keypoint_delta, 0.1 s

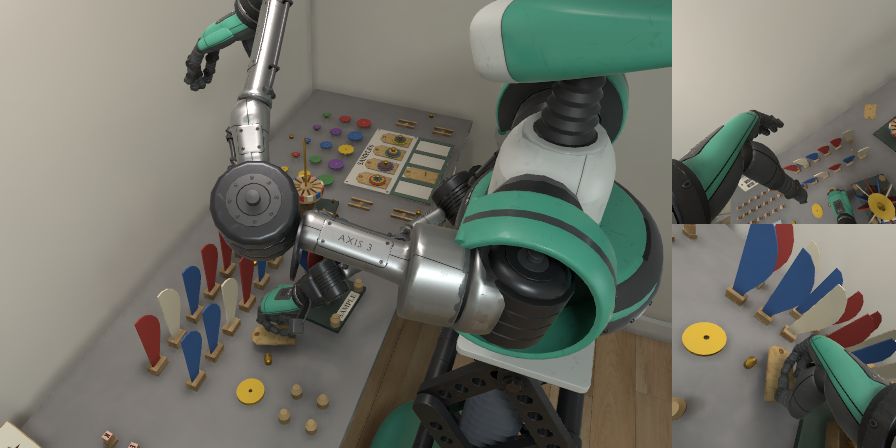R -113 944 695, -1 100 -1, -92 -1 38, 0, tips 18 37 106, 19 52 108, 7 44 68, -10 41 61, -21 40 55. L -156 433 799, 0 100 0, 92 0 -39, 96, tips 15 12 123, 21 -106 124, 4 -106 125, -13 -107 122, -28 -104 102. Base. Camera 975, 0 68 74, 100 0 0

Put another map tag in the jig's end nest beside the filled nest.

R492448504503501498495501502t500503499i500498499m500500500r500500501l500500500 L500500500 B500500500
